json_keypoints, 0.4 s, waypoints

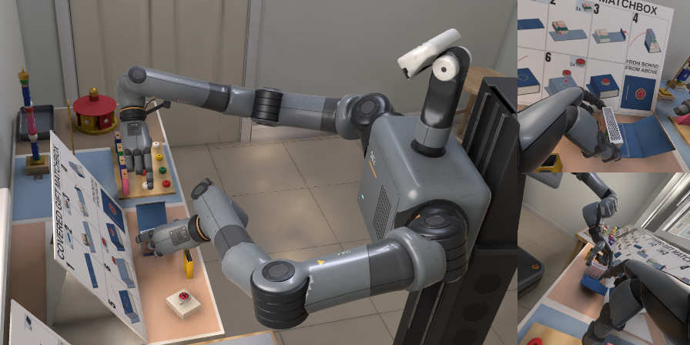R 622 -294 849, -8 20 -98, -6 98 20, 71, tips 17 -13 122, 29 105 124, 6 44 75, -13 40 67. L 584 -122 795, 26 -65 -71, -89 -44 8, 47, tips 17 -4 125, 27 -90 126, 6 -44 73, -13 -40 65. Base. Camera 531 977 1781, -12 -80 -58, -99 9 8
{"right": {"points": [631.3, -317.8, 966.5, 624.6, -338.6, 840.0, 619.4, -249.5, 858.5], "thumb": [16.9, -13.1, 121.8], "index": [29.0, 105.5, 123.7], "middle": [5.6, 43.8, 75.0], "ring": [-13.1, 40.0, 66.9]}, "left": {"points": [552.4, -43.9, 880.3, 554.0, -137.0, 797.5, 613.7, -107.3, 792.3], "thumb": [16.9, -3.6, 125.0], "index": [27.5, -90.0, 126.3], "middle": [5.6, -43.9, 72.7], "ring": [-13.2, -40.3, 64.7]}, "base": [0.0, 0.0, 0.000]}

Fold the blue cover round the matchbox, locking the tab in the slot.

{"right": {"points": [631.6, -317.5, 966.6, 624.8, -338.2, 840.1, 619.7, -249.3, 858.5], "thumb": [17.0, -12.4, 121.7], "index": [28.9, 104.7, 123.7], "middle": [5.6, 44.0, 75.5], "ring": [-13.1, 40.7, 66.4]}, "left": {"points": [552.5, -45.4, 879.0, 548.9, -141.0, 796.7, 618.9, -106.3, 790.6], "thumb": [16.9, 4.6, 123.3], "index": [27.9, -97.0, 125.3], "middle": [5.6, -43.6, 75.4], "ring": [-13.1, -40.0, 67.3]}}
